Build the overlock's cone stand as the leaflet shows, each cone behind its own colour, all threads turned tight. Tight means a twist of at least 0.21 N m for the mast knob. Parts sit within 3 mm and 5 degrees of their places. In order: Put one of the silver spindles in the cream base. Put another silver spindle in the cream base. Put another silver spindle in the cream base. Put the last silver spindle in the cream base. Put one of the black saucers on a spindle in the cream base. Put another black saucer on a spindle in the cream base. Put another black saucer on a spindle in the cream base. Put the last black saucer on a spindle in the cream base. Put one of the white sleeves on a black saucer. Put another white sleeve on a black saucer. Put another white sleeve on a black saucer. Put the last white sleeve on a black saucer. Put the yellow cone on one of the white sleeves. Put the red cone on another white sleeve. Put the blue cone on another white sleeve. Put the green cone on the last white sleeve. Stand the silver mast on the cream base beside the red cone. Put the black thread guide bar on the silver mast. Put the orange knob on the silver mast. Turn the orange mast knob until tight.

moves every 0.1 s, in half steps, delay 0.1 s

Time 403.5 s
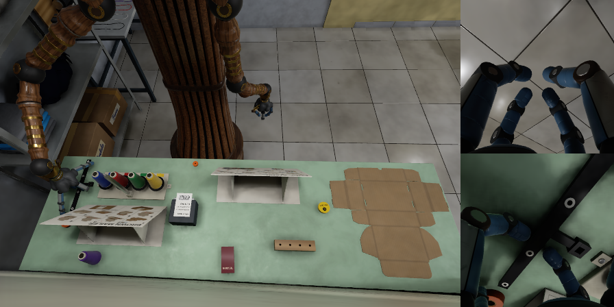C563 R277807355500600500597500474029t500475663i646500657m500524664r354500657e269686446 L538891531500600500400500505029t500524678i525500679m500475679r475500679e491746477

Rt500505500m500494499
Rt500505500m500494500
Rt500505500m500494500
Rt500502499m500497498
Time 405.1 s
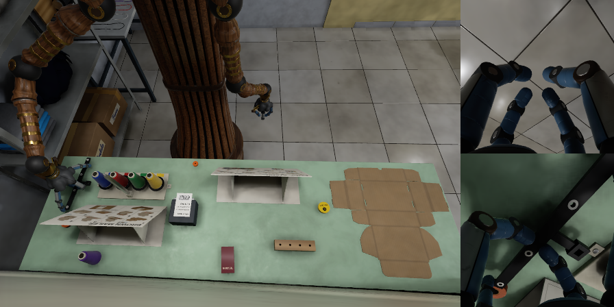C563 R277801355500600500597500474015t500482663i625500673m500517663r374499671e267682447 L538891531500600500400500505029t500524678i525500679m500475679r475500679e491746477

R502496501i495500502r505501503
Ri496500502r506501503
hold
R501486503
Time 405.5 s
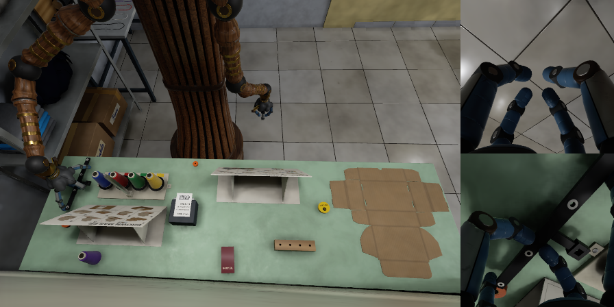C563 R277801355500600500597500474016t500482663i618500676m500517663r381499675e267682447 L538891531500600500400500505029t500524678i525500679m500475679r475500679e491746477

R501464503
R504438502
R508416501500504500500e478454510
R520406504500512500500e478452510
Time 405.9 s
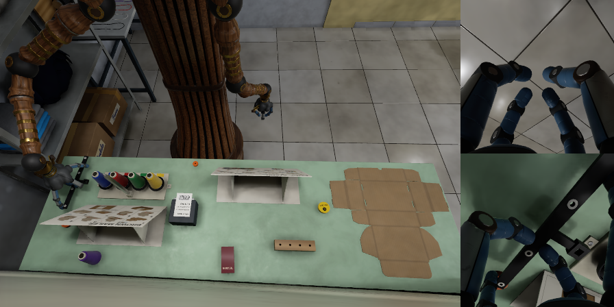C563 R277794355500600500597500474016t500482663i616500677m500517663r382499676e264678449 L538891531500600500400500505029t500524678i525500679m500475679r475500679e491746477

R533404504501520498500e482460512
R546410505501526498500e486466507
R553420504503532499500
R557430505503536499500
